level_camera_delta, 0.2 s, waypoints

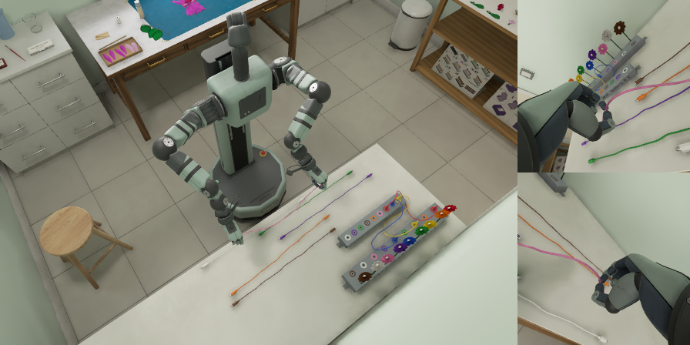R -122 1429 514, 5 100 -8, 47 -9 -88, 0, tips 15 30 91, 16 45 92, 5 37 56, -9 36 49. L 233 1434 756, 18 98 -13, -76 22 61, 0, tips 14 -30 90, 16 -45 92, 6 -37 56, -9 -36 50. Base. Camera 1570, -2 86 50, 100 3 0

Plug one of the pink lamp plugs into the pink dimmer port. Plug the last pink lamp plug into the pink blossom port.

R508486515508503486500t501504499i501496498m500500500r500500500 L499487504486494509500t500496498i501504498m500500500r500500500 B500500500
